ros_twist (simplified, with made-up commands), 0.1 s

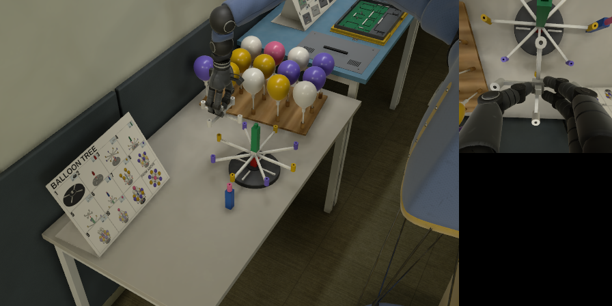R 845 -267 980, 2 0 -100, 17 99 1, 17, tips 0 -16 176, 15 24 178, -15 23 178. Base. Camera 218 1142 2138, 29 -69 -67, -92 -39 -1

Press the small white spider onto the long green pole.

twist: {linear: {x: -0.202, y: 0.036, z: 0.130}, angular: {x: 0.00, y: 0.00, z: 0.00}}
gripper: {position: 0.002}
thumb: {thumb_x: 0.000, thumb_y: 0.000, thumb_z: 0.000}
index: {index_x: 0.000, index_y: 0.000, index_z: 0.000}
middle: {middle_x: 0.000, middle_y: 0.000, middle_z: 0.000}
cmd_vel: {linear: {x: 0.000, y: 0.000}, angular: {z: 0.00}}
